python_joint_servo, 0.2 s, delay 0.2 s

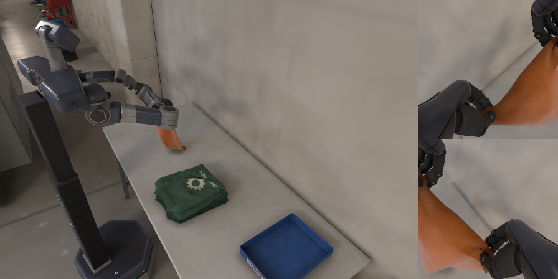R joints 31 77 -97 104 33 -69 73, 524 -41 355, 15 3 -99, 97 19 15, 3, tips 19 42 122, 22 60 126, 4 60 126, -13 53 122, -28 55 109. L joints 57 71 -92 105 45 -54 37, 539 165 356, 15 -5 -99, -93 32 -16, 0, tips 19 -47 121, 20 -62 126, 4 -56 125, -13 -52 121, -27 -54 109. Torso joints 799. Base. Camera -288 -1315 1231, 55 59 -59, 73 -68 -1
right.servo_j([0.543, 1.349, -1.687, 1.821, 0.571, -1.201, 1.276])
right.gripper.move(0.003)
right.move_thumb(0.019, 0.042, 0.122)
right.move_index(0.022, 0.060, 0.126)
right.move_middle(0.004, 0.060, 0.126)
right.move_ring(-0.013, 0.053, 0.122)
right.move_little(-0.028, 0.055, 0.109)
left.servo_j([0.997, 1.233, -1.604, 1.836, 0.786, -0.942, 0.637])
left.gripper.move(0.000)
left.move_thumb(0.019, -0.047, 0.121)
left.move_index(0.020, -0.062, 0.126)
left.move_middle(0.004, -0.056, 0.125)
left.move_ring(-0.013, -0.052, 0.121)
left.move_little(-0.027, -0.054, 0.109)
torso.move(0.799)
base.move(0.000, 0.000, 0.000)

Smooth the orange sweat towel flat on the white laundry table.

right.servo_j([0.621, 1.458, -1.590, 1.892, 0.713, -1.216, 1.186])
right.gripper.move(0.000)
right.move_thumb(0.019, 0.068, 0.108)
right.move_index(0.020, 0.040, 0.118)
right.move_middle(0.004, 0.049, 0.121)
right.move_little(-0.028, 0.054, 0.109)
left.servo_j([0.936, 1.316, -1.492, 1.908, 0.833, -1.074, 0.735])
left.move_thumb(0.019, -0.070, 0.108)
left.move_index(0.020, -0.039, 0.117)
left.move_middle(0.004, -0.049, 0.121)
base.move(0.000, 0.000, -0.001)
